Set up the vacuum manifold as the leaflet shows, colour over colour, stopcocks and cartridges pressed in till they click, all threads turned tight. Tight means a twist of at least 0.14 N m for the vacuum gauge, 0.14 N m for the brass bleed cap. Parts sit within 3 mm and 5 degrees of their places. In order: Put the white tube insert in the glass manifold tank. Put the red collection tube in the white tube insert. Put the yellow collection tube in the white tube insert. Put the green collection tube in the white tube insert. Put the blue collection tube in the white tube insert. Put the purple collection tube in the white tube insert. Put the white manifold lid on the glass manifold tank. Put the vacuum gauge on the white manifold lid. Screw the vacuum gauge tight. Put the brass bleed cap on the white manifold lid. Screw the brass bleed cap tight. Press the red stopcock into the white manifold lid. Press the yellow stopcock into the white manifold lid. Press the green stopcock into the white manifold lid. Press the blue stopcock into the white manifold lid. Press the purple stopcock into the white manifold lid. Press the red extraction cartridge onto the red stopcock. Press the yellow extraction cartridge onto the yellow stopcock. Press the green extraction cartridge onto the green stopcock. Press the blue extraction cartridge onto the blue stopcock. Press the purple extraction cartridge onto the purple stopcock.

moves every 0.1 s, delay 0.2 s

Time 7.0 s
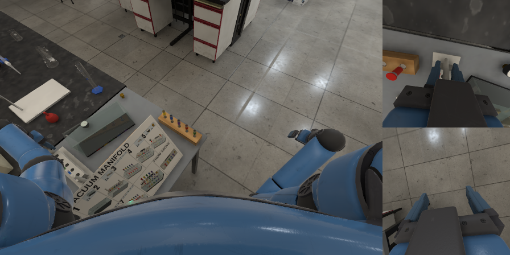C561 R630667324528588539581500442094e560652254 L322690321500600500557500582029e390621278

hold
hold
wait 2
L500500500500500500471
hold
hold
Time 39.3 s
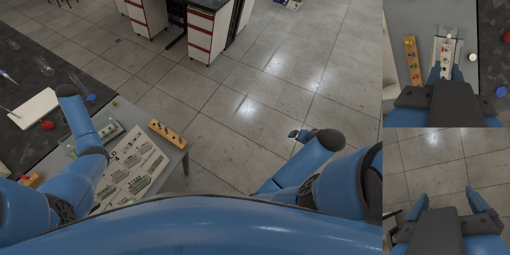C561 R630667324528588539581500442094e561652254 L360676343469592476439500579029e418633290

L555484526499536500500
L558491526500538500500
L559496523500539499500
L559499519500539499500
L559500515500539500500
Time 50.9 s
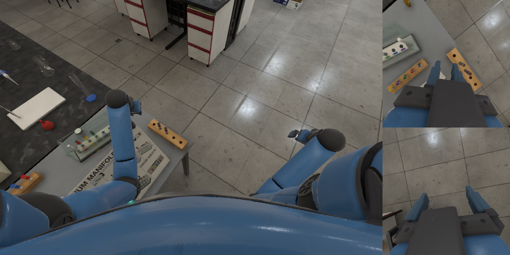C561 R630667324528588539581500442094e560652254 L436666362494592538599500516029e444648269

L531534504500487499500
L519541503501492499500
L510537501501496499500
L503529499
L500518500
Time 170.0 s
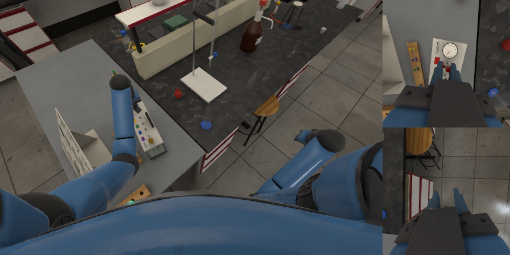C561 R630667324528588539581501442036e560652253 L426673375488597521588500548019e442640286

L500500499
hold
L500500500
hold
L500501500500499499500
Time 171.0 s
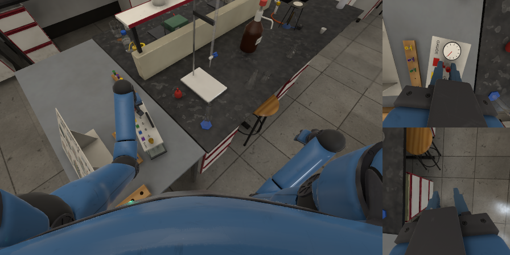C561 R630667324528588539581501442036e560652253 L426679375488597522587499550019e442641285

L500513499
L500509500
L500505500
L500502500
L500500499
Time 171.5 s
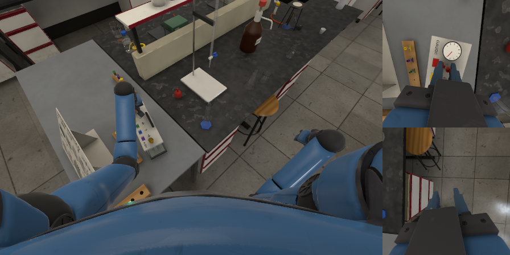C561 R629667325528588540581501442036e560652254 L426680376487597523587499550019e442641285

hold
hold
hold
L500500500500500500510
hold
hold
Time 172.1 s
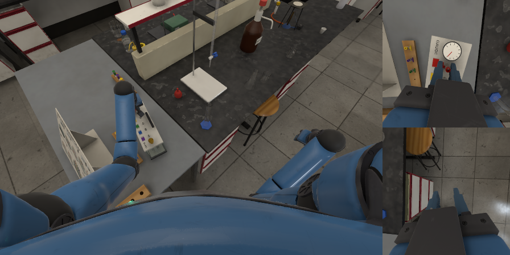C561 R630667324528588539581501442036e560652254 L426680375488597522587500550019e442641284

hold
L500497500
L500484500
L499471499
L494468497498499499500
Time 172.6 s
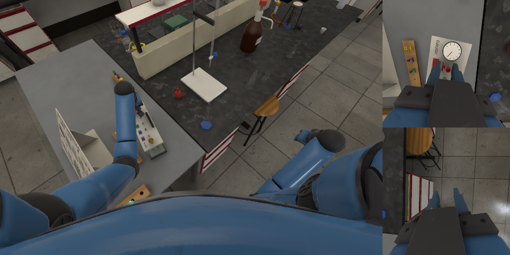C561 R630667324528588539581501442036e560652253 L426680375488597522587500550029e442641284

L486474493496498497500
L474491487493496495500
L464510482490494494500
L457526479488493492500
L454535479488492491500
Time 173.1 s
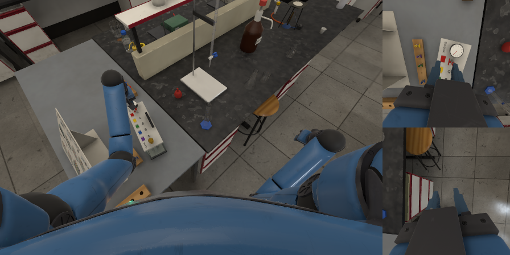C561 R629667324528588539581501442036e560652254 L419667371491598516585499553029e438639289

L457542479489493492500
L463546481490494493500
L470550485492495494500
L478551489495496496500
L488542494498498498500
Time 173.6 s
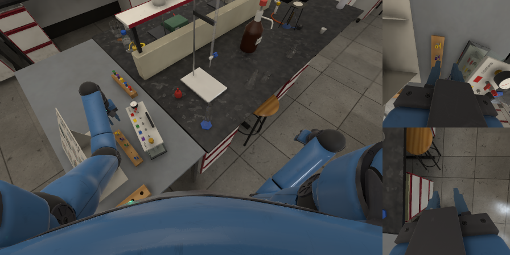C561 R630667324528588539581501442036e560652253 L396688360506600494577499564029e426635291

L496529498
L500516501500500501500
L501507500
hold
L500500500
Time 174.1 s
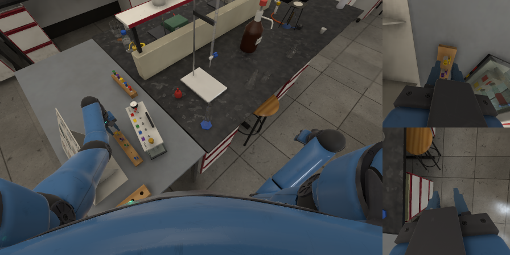C561 R630667324528588539581501442036e560652253 L390708357511599488574500567029e420629295

hold
hold
L500507501
L501515501501500501500
L501516501
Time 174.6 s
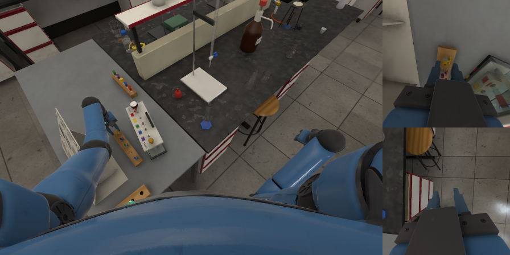C561 R630667324528588539581501442036e560652253 L390709357510599489574500567029e420629295

L500514500
L500508500
hold
hold
hold
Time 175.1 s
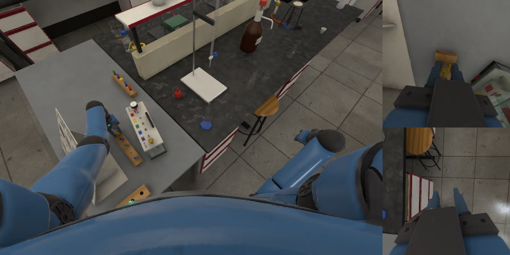C561 R630667324528588539581501442036e560652253 L390716357510599489574500567029e419627298

L500499499500500500471
hold
L500500500
hold
hold
hold
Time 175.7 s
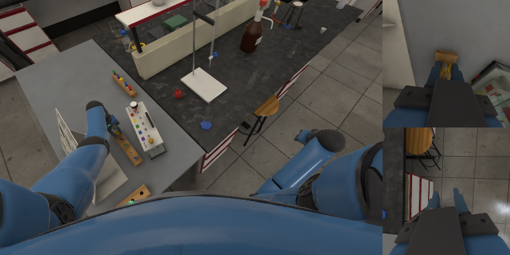C561 R630667324528588539581501442036e560652253 L390716357510599489574500567024e419627298

L500492500
L500477500
L501462500500504500500
L504451500500511500500
L509450500499520499500
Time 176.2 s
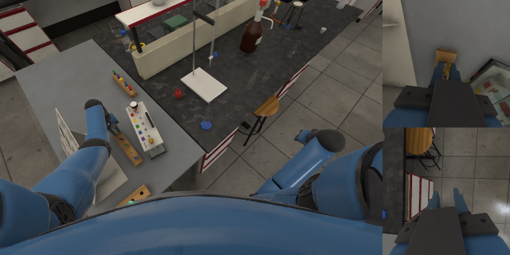C561 R630667324528588539581501442036e560652253 L390711357509599490574500567019e420629295

L513459501499530499500
L515471501499536500500
L515481502499538500500
L515486503499539500500
L515488502500539500500
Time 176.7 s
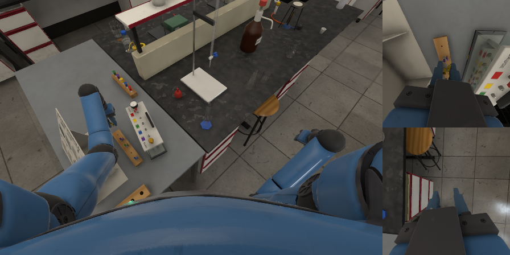C561 R630667324528588539581501442036e560652254 L395688358504599487596500529019e425633293

L516488502500538500500
L516488502500538500500
L515488503500538500500
L515489503499538500500
L516488504499538500500
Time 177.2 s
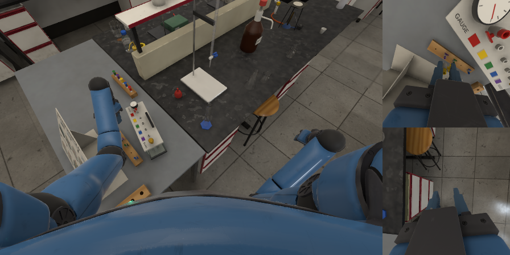C561 R630667324528588539581501442036e560652253 L404681359494599487590500456019e432636292

L516488504500538500500
L516489504500538500500
L516489503500538500500
L516488503500538500500
L516489504500539500500
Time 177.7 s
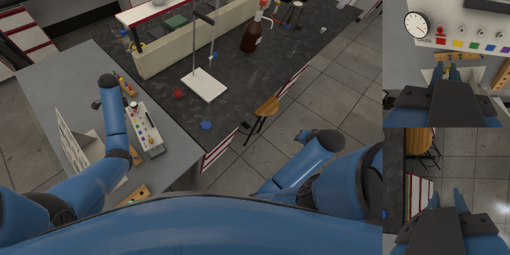C561 R630667324528588539581501442036e560652253 L413674361486599494536500407019e437638289

L516490504500538500500
L517491504500538500500
L517493504500538500500
L517496503500538500500
L517501503500537500500
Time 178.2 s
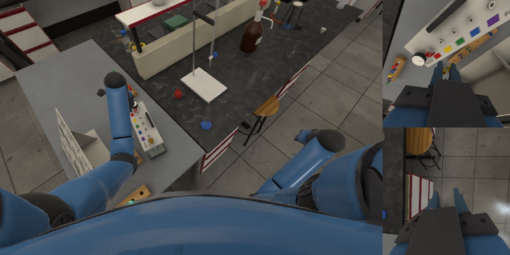C561 R630667324528588539581501442036e560652253 L422668364486599506464500407019e441640287

L516509503500534500500
L511516502500525500500
L506521501500513499500
L502518501500505500500
L500510500
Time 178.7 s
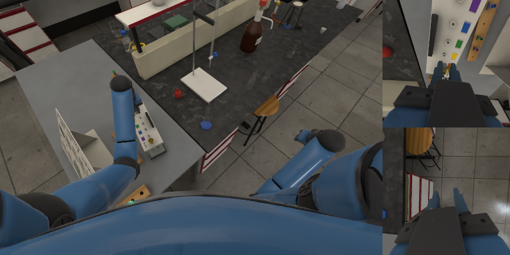C561 R630667324528588539581501442036e560652254 L430670365491599513417500445019e443642283

L500504499
hold
hold
L500503500500499499500
L500507501
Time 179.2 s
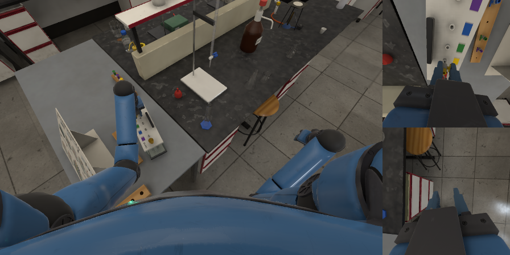C561 R630667324528588539581501442036e560652253 L431677365492599513413499451019e443643282

L500510500
L500512500
L500512500
L500514499
L500512499499500499500
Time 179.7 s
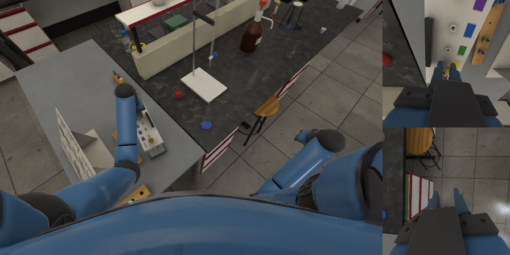C561 R630667324528588540581501442036e560652254 L431680366493599513413500451019e443643281

L500508499
L500505499
L500501499
hold
hold
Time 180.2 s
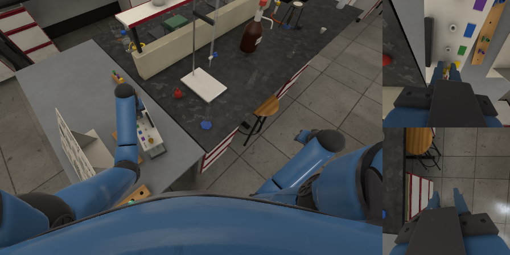C561 R630667324528588539581501442036e560652253 L431680366493599513413500451019e443643281

L500501499499500499510
hold
hold
hold
L500497500
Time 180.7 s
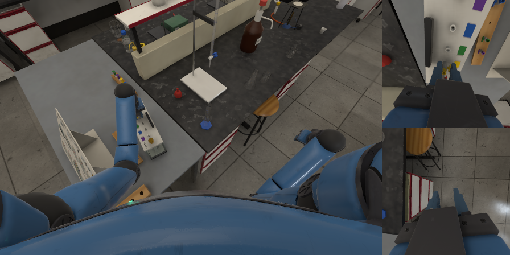C561 R630667324528588539581501442036e560652253 L431681365493599513413500451028e443643281

L500483500
L499469500501499500500
L496465496503499500500
L491469492505498499500
L483485484504496498500
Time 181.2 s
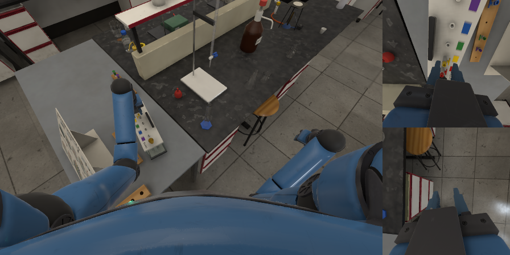C561 R630667324528588539581501442036e560652253 L431672365494599514413501450029e443642283

L476505476501494497500
L471525469496493495500
L469539465491493493500
L471548465485493491500
L475551467481494490500
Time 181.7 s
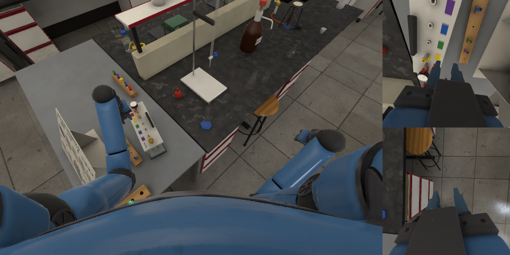C561 R630667324528588539581501442036e560652254 L420671355497599515418507443029e439645275

L481553473481495490500
L487553481484496491500
L493543489490498495500
L498529495
L500516499
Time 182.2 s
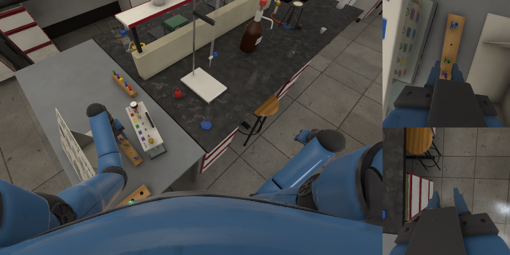C561 R630667324528588539581501442036e560652253 L408700339516598485426502433029e432644275

L500506500500500500500
L500501500
hold
hold
L499507500501500501500
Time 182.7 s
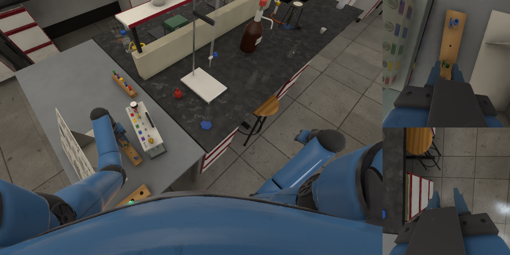C561 R630667324528588539581501442036e560652254 L408708338518597481426500433029e431643277

L500514499
L500516499
L500513500
L500507500
L500502500
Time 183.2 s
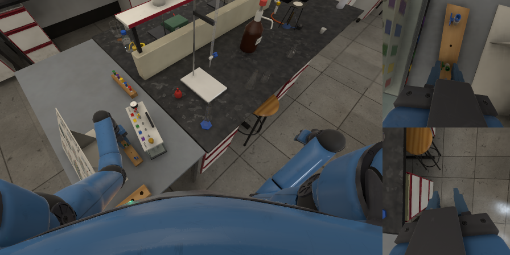C561 R630667324528588539581501442036e560652254 L408713338517597482426500433029e431643277

hold
hold
L500500500500500501471
hold
hold
hold
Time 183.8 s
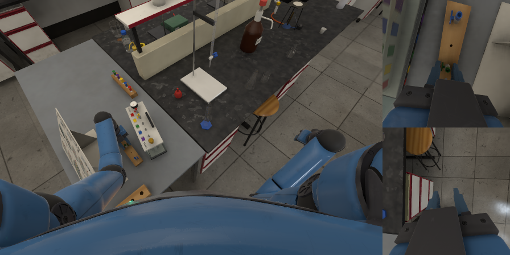C561 R630667324528588539581501442036e560652254 L408715338516597482426500433029e431643277

hold
hold
hold
hold
L500491500
L500477500
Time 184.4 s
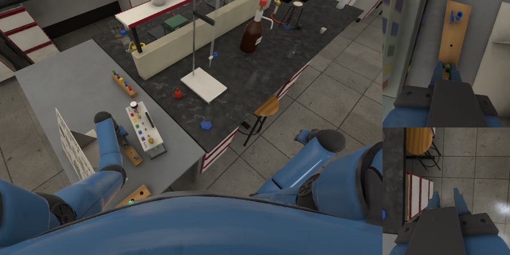C561 R630667324528588539581501442036e560652253 L408715338516597482426500433019e431643277

L502464501501496500500
L504456503503491501500
L507454505505482501500
L511456508507471501500
L514462509507464500500
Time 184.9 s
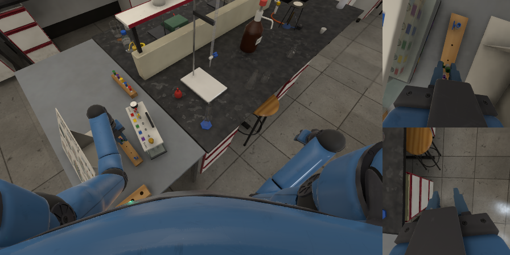C561 R630667324528588539581501442036e560652253 L409698339516598488433501426019e433645274

L515469510507462498500
L515476511507461496500
L514481511507461495500
L514484510506462495500
L514485510505462494500
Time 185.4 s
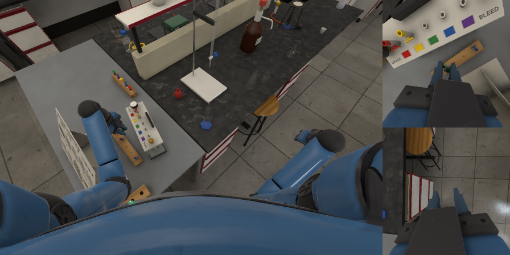C561 R630667324528588539581501442036e560652253 L416680344518597514497514401019e436648268

L514485510505463493500
L513486509504463492500
L512487509503464492500
L512488508502465492500
L512488507501465492500
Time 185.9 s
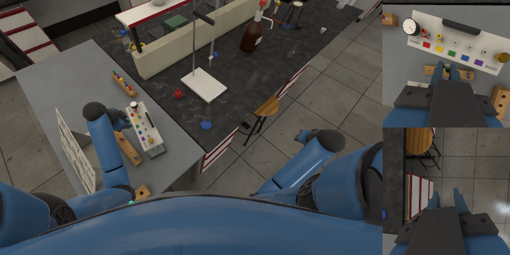C561 R630667324528588539581501442036e560652254 L424672350512593534565518426019e440650262

L511489507499465492500
L511490507498466492500
L511492507498466492500
L511495505497466493500
L511498504495465494500
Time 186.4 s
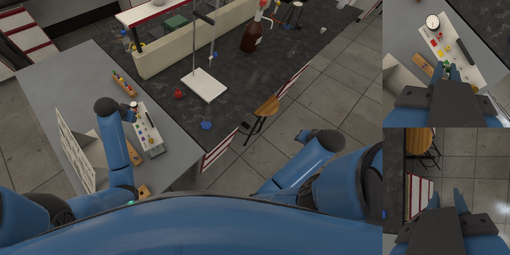C561 R630667324528588539581501442036e560652254 L430666354502593538597507476019e443650262

L510505504494466495500
L510516503492470497500
L507522502493478498500
L503524501496489499500
L501519500499496500500
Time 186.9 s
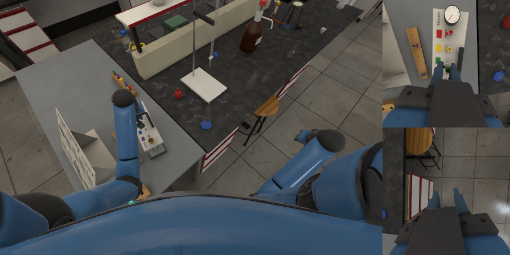C561 R630667324528588539581501442036e560652254 L436670356489597524590499543019e446648269

L500510499
L500503499
hold
hold
hold
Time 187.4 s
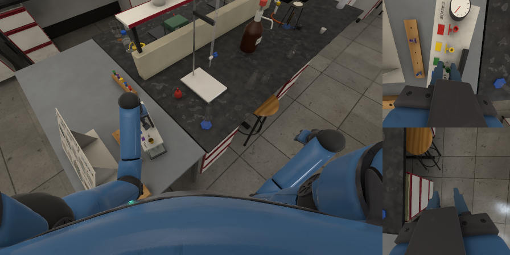C561 R630667324528588539581501442036e560652254 L436677356488597521587500549019e446648269

R500500500 L500503500
L500507500
L500509500
L500510500
L500512500
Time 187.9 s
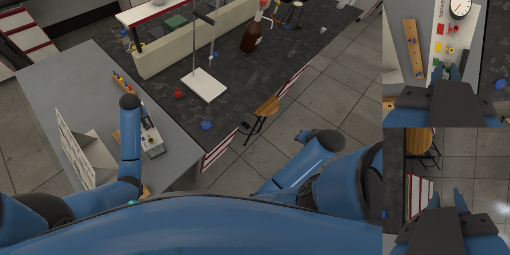C561 R630667324528588539581501442036e560652253 L436679356488597521587500549019e446648268

L500514499
L500511499
L500507499
L501504499498500499500
L501500499
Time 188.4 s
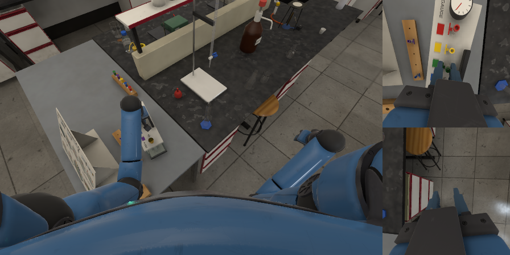C561 R629668325528588540581501442036e560652254 L436680357487596523587500549019e446648268

hold
hold
L501500500500500499510
hold
L500500500
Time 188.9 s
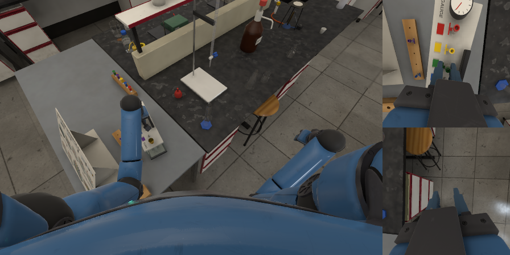C561 R630667324528588539581501442036e560652253 L436680356488597522587500549019e447648267

hold
L500497500
L500486500
L499475499
L492475497498499499500
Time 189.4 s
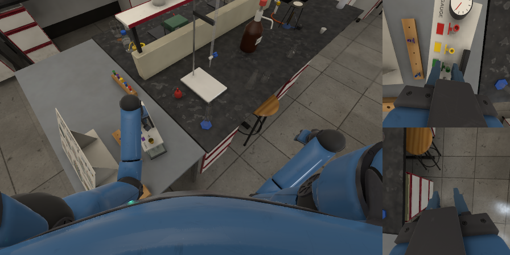C561 R630667324528588539581501442036e560652253 L436679356488597521587500549029e446648268

L482482496496498498500
L468496493494497497500
L457511487492495495500
L456524480490494493500
L462533474489494493500
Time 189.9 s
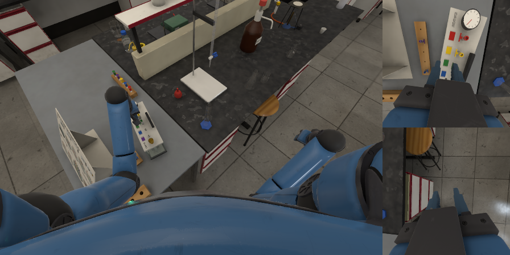C561 R629667324528588539581501442036e560652253 L426671354492599515585500552029e443646273

L478538467488494492500
L495539462489494492500
L511537458490494493500
L522535456490494493500
L526530459492495493500
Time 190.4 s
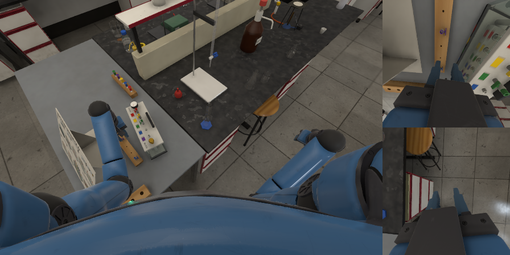C561 R630667324528588539581501442036e560652253 L414691336506600493579499562029e438647268

L524525465494496494500
L516521478496498496500
L508517491
L503511498
L501505499
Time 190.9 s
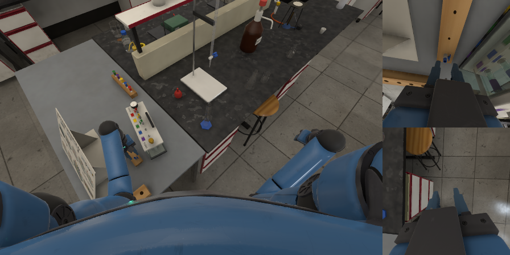C561 R630667324528588539581501442036e560652254 L425706319518597482574499567029e443651255

L500502500
hold
hold
L499507500499500501500
L498514501
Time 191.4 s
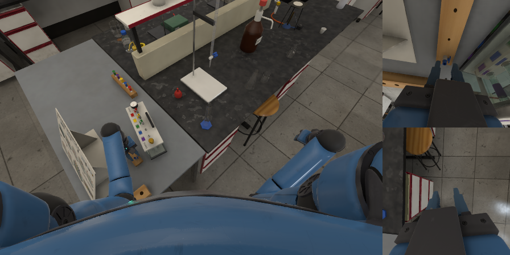C561 R630667324528588539581501442036e560652253 L425708318518597482574499567029e443651254

L499516501
L500514500
L500508500
hold
hold
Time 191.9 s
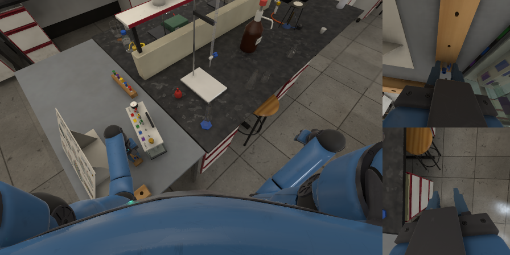C561 R630667324528588539581501442036e560652253 L425715318517597481574500567029e443651254

L500499500500500500471
hold
L500500500
hold
hold
hold
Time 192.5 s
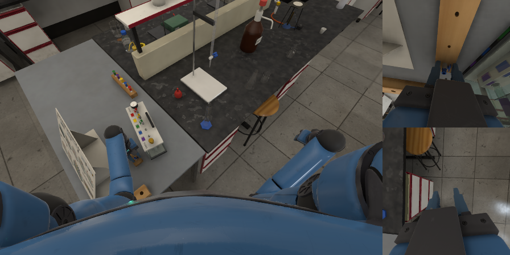C561 R630667324528588539581501442036e560652253 L425715318517597481574500567025e443651255

L500498500
L500487500
L499474501501502501500
L496469507503511502500
L492469513504521502500
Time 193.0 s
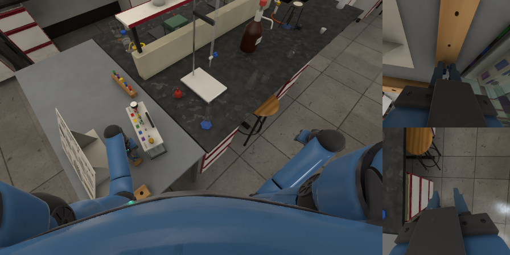C561 R630667324528588539581501442036e560652253 L425713319517597481574500567019e443651255

L488471519505529503500
L486475524506535505500
L487479525505537506500
L488481524503538506500
L490481522503539506500
